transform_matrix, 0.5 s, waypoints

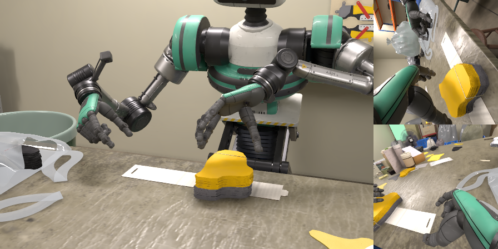R 553 -235 74, 1 76 -66, 100 0 1, 47, tips 15 4 124, 16 89 125, 6 44 74, -10 40 67, -21 39 59. L 564 31 91, 67 11 -74, -20 98 -4, 96, tips 16 12 123, 21 -105 124, 4 -106 125, -12 -107 122, -28 -105 102. Base. Camera 1303 198 365, -90 -32 -29, -33 94 -1
right matrix: -0.006 1.000 0.009 0.553 0.655 -0.003 0.755 -0.235 0.755 0.011 -0.655 0.074; gripper: 0.047; thumb: 0.015 0.004 0.124; index: 0.016 0.089 0.125; middle: 0.006 0.044 0.074; ring: -0.010 0.040 0.067; little: -0.021 0.039 0.059
left matrix: -0.719 -0.198 0.666 0.564 -0.171 0.979 0.107 0.031 -0.673 -0.037 -0.738 0.091; gripper: 0.096; thumb: 0.016 0.012 0.123; index: 0.021 -0.105 0.124; middle: 0.004 -0.106 0.125; ring: -0.012 -0.107 0.122; little: -0.028 -0.105 0.102
base: 0.000 0.000 0.000

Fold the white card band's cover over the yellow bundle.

right matrix: -0.006 1.000 0.009 0.553 0.655 -0.003 0.755 -0.235 0.755 0.010 -0.655 0.074; thumb: 0.015 0.005 0.124; index: 0.016 0.090 0.125; middle: 0.006 0.043 0.074; little: -0.021 0.040 0.060
left matrix: -0.720 -0.198 0.665 0.564 -0.172 0.979 0.107 0.032 -0.672 -0.037 -0.740 0.096; gripper: 0.095; thumb: 0.015 0.013 0.123; index: 0.019 -0.106 0.124; middle: 0.004 -0.084 0.122; ring: -0.012 -0.093 0.121; little: -0.027 -0.099 0.105
